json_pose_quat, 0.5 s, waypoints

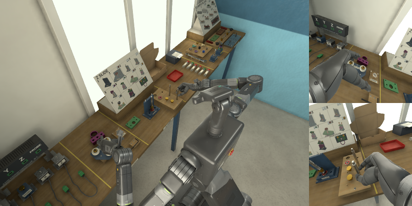R 445 -324 92, 31 70 -64, 92 -39 1, 6, tips 15 32 124, 16 61 125, 7 44 73, -10 40 65, -21 39 58. L 439 301 215, 49 -59 -64, -77 -64 0, 96, tips 15 12 123, 21 -106 124, 4 -106 125, -13 -107 122, -28 -104 102. Base. Camera -135 552 1145, 46 -48 -74, -74 -67 -2
{"right": {"position": [0.445, -0.324, 0.092], "rotation": [0.229, -0.753, -0.504, -0.356], "gripper": 0.006, "thumb": [0.015, 0.032, 0.124], "index": [0.016, 0.061, 0.125], "middle": [0.007, 0.044, 0.073], "ring": [-0.010, 0.040, 0.065], "little": [-0.021, 0.039, 0.058]}, "left": {"position": [0.439, 0.301, 0.215], "rotation": [0.179, 0.821, -0.383, 0.382], "gripper": 0.096, "thumb": [0.015, 0.012, 0.123], "index": [0.021, -0.106, 0.124], "middle": [0.004, -0.106, 0.125], "ring": [-0.013, -0.107, 0.122], "little": [-0.028, -0.104, 0.102]}, "base": [0.000, 0.000, 0.000]}

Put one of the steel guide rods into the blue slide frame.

{"right": {"position": [0.446, -0.322, 0.091], "gripper": 0.005, "middle": [0.007, 0.044, 0.075], "ring": [-0.010, 0.040, 0.067], "little": [-0.021, 0.039, 0.060]}, "left": {"rotation": [0.179, 0.821, -0.383, 0.383]}}
